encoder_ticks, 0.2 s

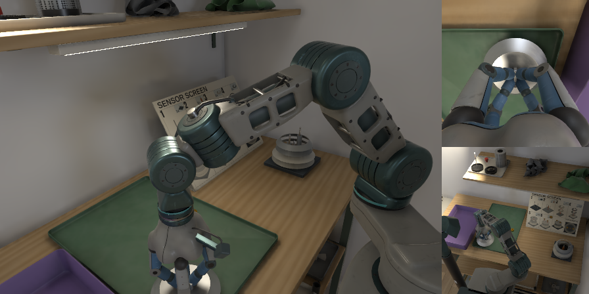R joints 50 -104 34 86 0 60 9, 425 232 46, 0 0 -100, 71 71 0, 8, tips 0 -14 156, 13 0 156, 0 13 156, -13 0 156. Torso joints 593. Base. Camera 119 498 532, 55 -71 -45, -80 -60 -3
2614,864,2437,3029,2049,2729,2151,8,0,-14,156,13,0,156,0,13,156,-13,0,156,593,0,0,2048

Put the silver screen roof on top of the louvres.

2609,875,2392,3023,2049,2779,2146,0,0,2,146,-11,0,139,0,-12,139,12,0,139,593,0,0,2048
